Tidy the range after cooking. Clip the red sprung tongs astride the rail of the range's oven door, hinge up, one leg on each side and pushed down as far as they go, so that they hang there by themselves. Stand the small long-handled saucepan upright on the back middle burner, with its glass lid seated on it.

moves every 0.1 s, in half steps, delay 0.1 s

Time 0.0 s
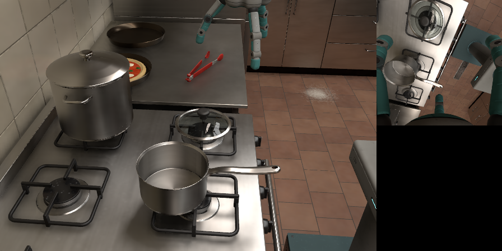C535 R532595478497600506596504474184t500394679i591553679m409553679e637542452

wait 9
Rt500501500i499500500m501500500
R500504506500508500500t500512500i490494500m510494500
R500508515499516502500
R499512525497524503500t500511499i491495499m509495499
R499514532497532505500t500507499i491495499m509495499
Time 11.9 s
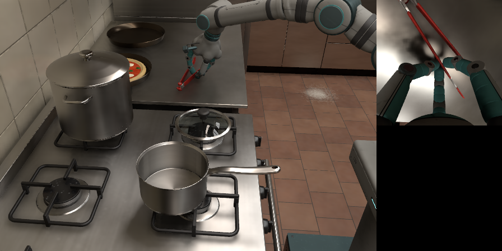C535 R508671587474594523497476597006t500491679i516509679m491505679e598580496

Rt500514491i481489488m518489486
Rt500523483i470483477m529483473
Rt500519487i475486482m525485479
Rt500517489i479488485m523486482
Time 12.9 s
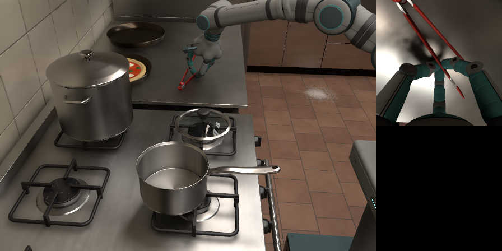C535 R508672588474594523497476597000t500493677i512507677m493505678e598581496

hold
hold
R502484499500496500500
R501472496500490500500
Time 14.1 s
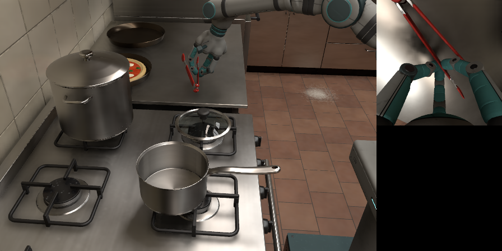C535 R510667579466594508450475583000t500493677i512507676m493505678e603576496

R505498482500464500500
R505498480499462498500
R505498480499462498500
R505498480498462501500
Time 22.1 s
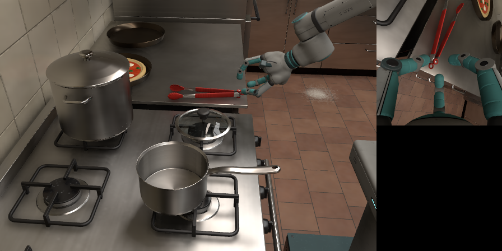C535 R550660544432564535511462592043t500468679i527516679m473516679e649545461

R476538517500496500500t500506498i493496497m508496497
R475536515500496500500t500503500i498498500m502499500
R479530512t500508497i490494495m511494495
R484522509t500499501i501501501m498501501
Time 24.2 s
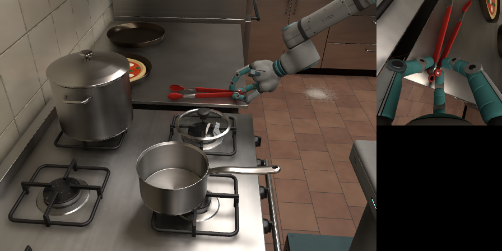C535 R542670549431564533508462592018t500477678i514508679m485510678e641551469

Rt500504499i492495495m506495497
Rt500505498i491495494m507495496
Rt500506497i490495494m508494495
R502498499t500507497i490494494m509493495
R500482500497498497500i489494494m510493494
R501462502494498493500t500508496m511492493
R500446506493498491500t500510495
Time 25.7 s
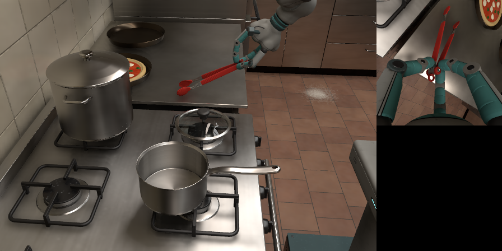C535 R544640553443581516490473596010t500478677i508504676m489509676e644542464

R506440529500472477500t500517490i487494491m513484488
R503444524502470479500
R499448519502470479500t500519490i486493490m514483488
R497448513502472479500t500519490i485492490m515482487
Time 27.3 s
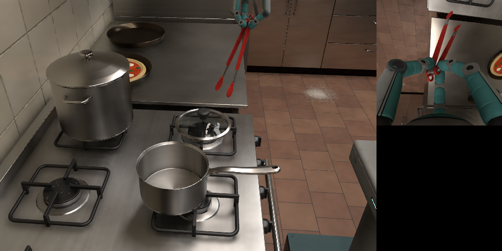C535 R546604544499599513410493542008t500479677i507503675m489508676e631545466

R513486428517472487500t500527482i482490486m522476478
R518488424517472487500
R524490416519474486500
R531492412520472488500i482491487m521475478
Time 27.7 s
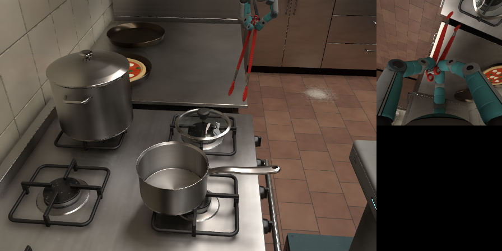C535 R549601528504596528402498521008t500479677i507503675m489508676e643541456

R537494411518472491500
R546496412514470492500
R555496414513470494500i483491488
R565498419512470497500
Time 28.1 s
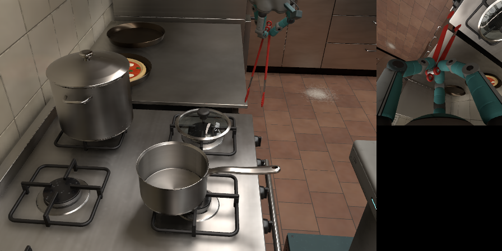C535 R557600511503591541400503501008t500479677i507503675m489507676e658540451

R570500424508470498500
R563500436503474497500i484492489m521474478
R546500456501480498500
R526500476499488498500
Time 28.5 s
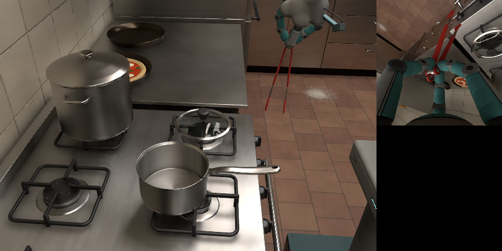C535 R571600495494588548402505479008t500479677i507503675m489507676e682543453

R512498490
Ri485492490
hold
R498500501
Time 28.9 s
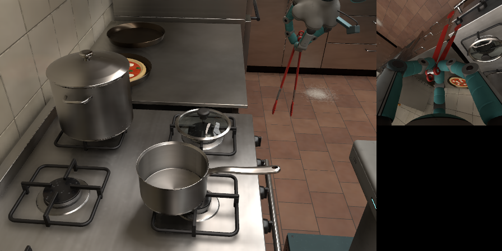C535 R574600491492588548404506474008t500479677i506503675m488507676e687545455

Ri486493490m521473477
R500502500
R500516500
R498536499500498500500i487493491
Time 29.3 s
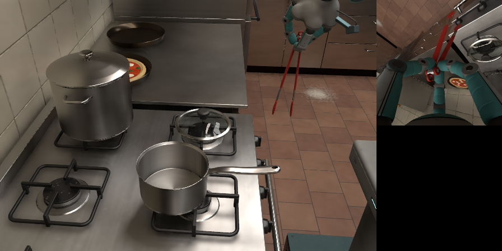C535 R574600492493588547404506474008t500479677i506503676m488507676e687545455

R496560499500494500500
R494576502498492501500
R494588502498494501500t500528482i488494492m521473477
R494592500
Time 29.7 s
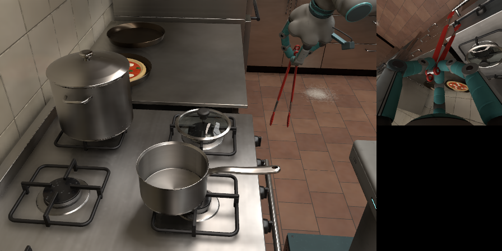C535 R573613492491588547405506471008t500479677i506503676m488507676e687545454

R496596499500498500500
R496600501
R496602501
R496602499i489494493m520472477
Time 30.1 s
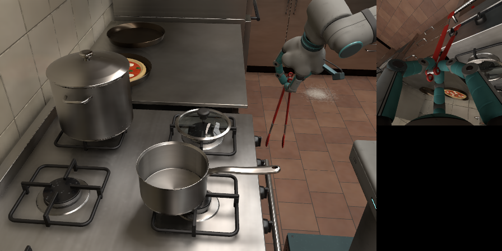C535 R572637492491588546405506470008t500479677i506503676m488507676e680544453

R496600499e463506496
R496598501
R496592501
R498586499
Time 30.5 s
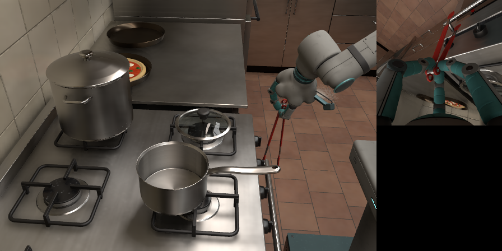C535 R571657492491588546405507470008t500479677i506503676m488507676e672544453

R496584499
R496584499t500528481i490494493
R496584499
R496584501
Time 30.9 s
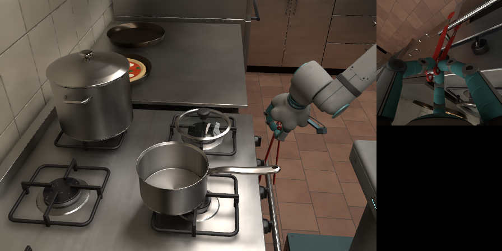C535 R570677492491588546405507470008t500479677i506503676m488507676e659545452

R496584501
R496582499i491494494
R496574499
R496562499
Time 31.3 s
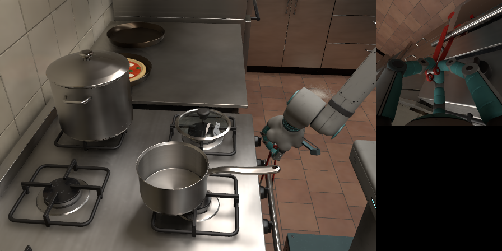C535 R569696492492588547405507470008t500479676i507503676m488507676e643549451

R496546499
R496532501
R498528501
R498528501t500529480i492495494m521472477
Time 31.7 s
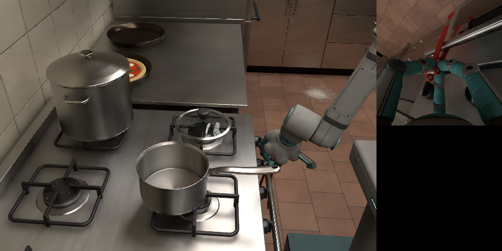C535 R569707492491588546405506470008t500479677i507503676m488507676e635554452

R500526500
R500524500
R500516500
Rt500523487i475486477m528484478
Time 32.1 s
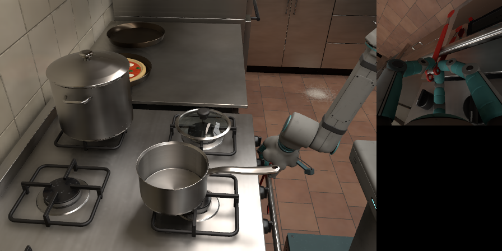C535 R568713492490588547405506469008t500479676i507503675m488507676e631558452

hold
hold
R504506501t500513493i486492489m514488489
R506502500t500501500i500499500m500497500
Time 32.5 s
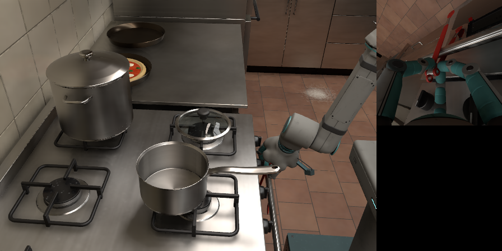C535 R568713492490588547405506469007t500479676i505503674m490509675e631558452

Rt500498500i503501501m497498500
Rt500495500i505501501m495499500
R504502501t500491500i513507501m489502500
Rt500490502i516510503m486503502
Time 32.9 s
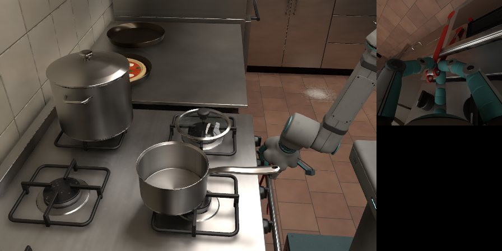C535 R569713492490588546405506469013t500477676i508504675m487511676e631558452

Rt500496502i514509503m486503502
Rt500501502i509506503m492503502
R500496500t500502501i505503501m498501501
R501480498
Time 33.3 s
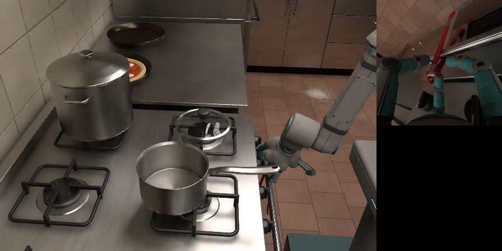C535 R569713492490588546405506469039t500470678i523513678m473514678e632558452

R504460493m502500500
R506442492498500501500
R506428492498504501500t500494500i506503500m495503500
R504414493495510504500t500487500i511507500m489507500
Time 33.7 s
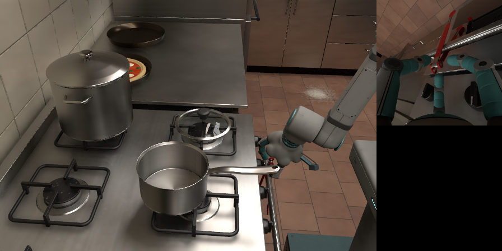C535 R570703491490588546405505469040t500470679i526515678m474515679e642551451

R504404493490518507500
R507398494486522508500
R507394494483526507500
R500394494481528507500
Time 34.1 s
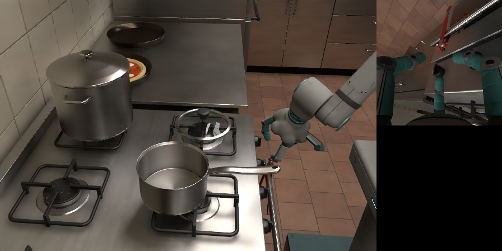C535 R571685489489591540402497479064t500458679i536521678m464521679e657546451

R492398494480528510500
R479410500480528510500
R466426505482530509500
R450442508480530510500
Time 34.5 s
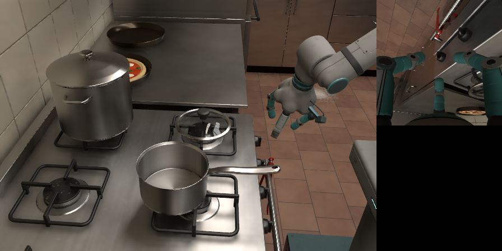C535 R570663487488595528401487501065t500457679i536522678m463522679e671544451

R439456511480530510500
R433466515480530510500
R429470514480528512500
R427472514481528514500
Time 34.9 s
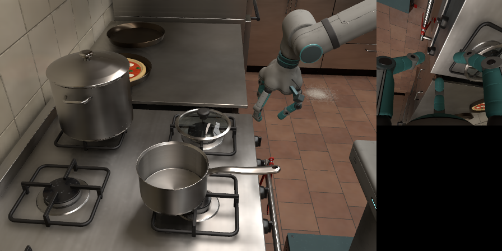C535 R557653489486598516405482526066t500457679i536522678m463522679e663542451

R427472514481528514500
R429470514481528514500
R429472514481528514500
R429476514480528512500
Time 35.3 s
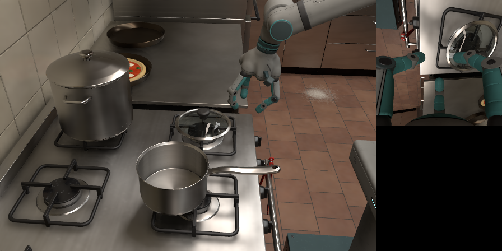C535 R541646492479597506415478549066t500457679i536522678m463522679e651542453

R429482514480528512500
R427498512481528514500
R428514510483526513500
R444520508486518510500
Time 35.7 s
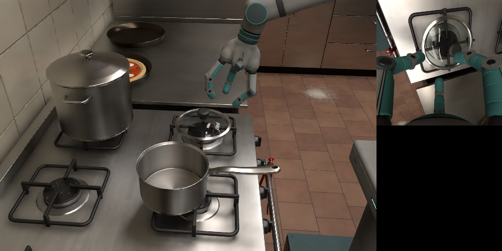C535 R524643494470595497430481569066t500457679i536522678m463522679e639544456

R464516504492512508500
R484508501
R494502500
hold
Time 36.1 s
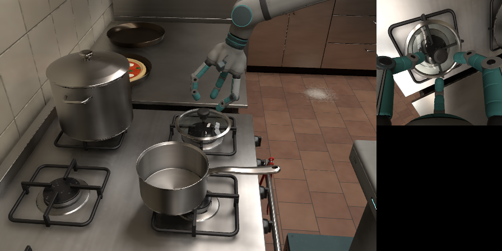C535 R515647495465594494439482577066t500457679i536522678m463522679e632546458

hold
R496514499
R489528499
R485540498
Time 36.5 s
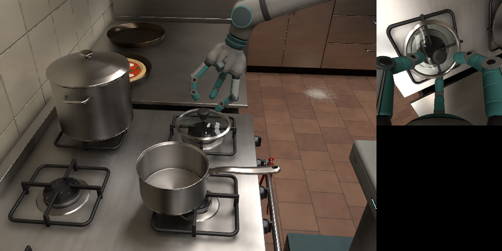C535 R514648495465593494439482577066t500457679i536522678m463522679e631546458

R485542498
R487538497
R489526497
R495512497
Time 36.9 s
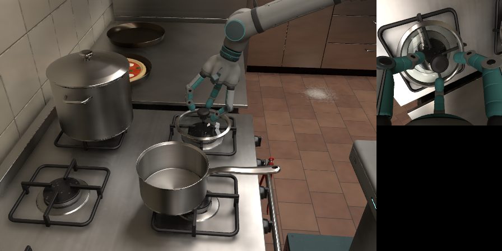C535 R511656495465593494439482577066t500457679i536522678m463522679e626548459

R498504501
hold
Rt500505500i497497500m504498500
hold
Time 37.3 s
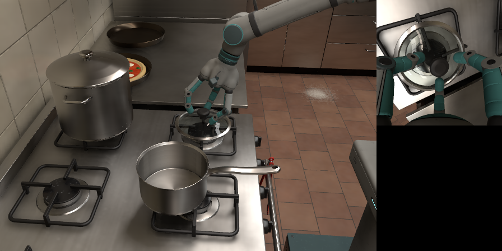C535 R510658495465593494439482577066t500457679i536522678m463522679e625549460

Rt500505500i497498500m504498500
Rt500505500i496498500m504497500
Rt500505500
R500500500t500505500i496498501m504498501
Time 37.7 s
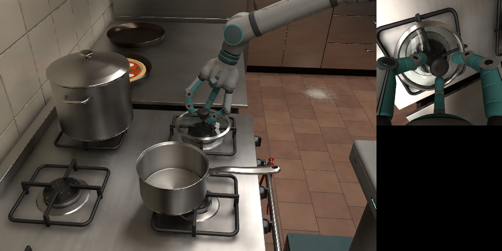C535 R510658495465593494439482577056t500463679i533519678m467519679e625549460

Rt500506499i496498500m504498500
Rt500506500i496498500m504498500
Rt500505500i495497500m505497500
Rt500505500m504497500
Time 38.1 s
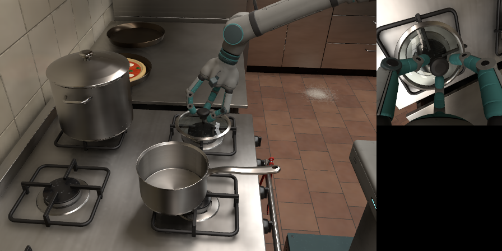C535 R510658495465593494439482577046t500469679i529517679m471517679e625549460

Rt500505500i496497500m504497500
Rt500506500i495497500m505496500
Rt500501500i495497500
Rt500500499i500500499m505496499
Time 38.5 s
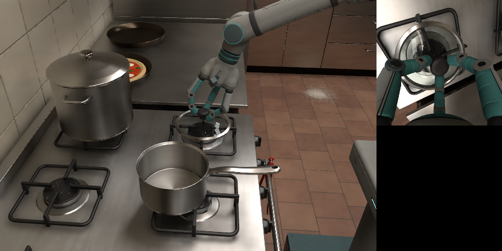C535 R510658495465593494439482577036t500473680i525514679m476515679e625549460

Rt500508497i492495496m508495496
Rt500520491i479488488m520488488
Rt500529485i467482479m530482479
Rt500529483i466480475m533480476
hold
Rt500528484m532480476
Ri467480476
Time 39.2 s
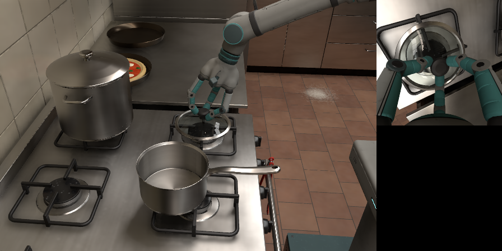C535 R510658495465593494439482577031t500475678i522514678m478514678e625549460

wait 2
R500484500
R499462496500502500500
R493434481501504502500t500525486i470481479m529482479
R488418466500504500500t500528484i468479476m532480476
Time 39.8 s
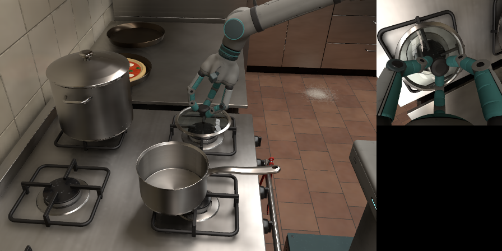C535 R510653494465593494440482578031t500475679i522514678m478514678e626548459

R486410456500506500500
R485414448500506500500m532480477
R482424436500508500500
R479440425500508500500
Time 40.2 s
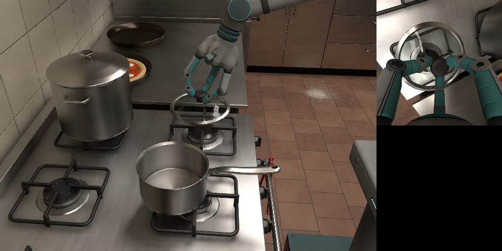C535 R507634483464593496443482580031t500475679i523513678m479514678e632545456

R474460416500508500500
R473478410500508500500
R471490406498510501500
R473496404498510501500
